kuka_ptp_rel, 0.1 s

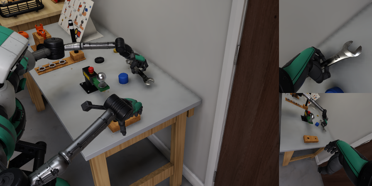R joints -50 119 80 101 128 -60 -35, 540 -149 250, 4 13 -99, 34 93 14, 66, tips 15 6 125, 21 88 126, 4 88 126, -12 88 121, -27 87 109. L joints 87 58 -72 63 65 -54 30, 689 476 31, -3 -3 -100, -94 -34 4, 10, tips 17 -29 108, 18 -63 109, 6 -45 63, -10 -43 56, -22 -42 51. Torso joints 130. Base. Camera 483 -895 946, 11 79 -61, 98 -18 -4

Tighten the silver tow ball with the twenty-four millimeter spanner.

R: GRIP(66.3)
L: PTP_REL {A1 -0.39, A2 -0.64, A3 -0.20, A4 -0.84, A5 -1.33, A6 0.17, A7 2.29}
L: GRIP(0.0)
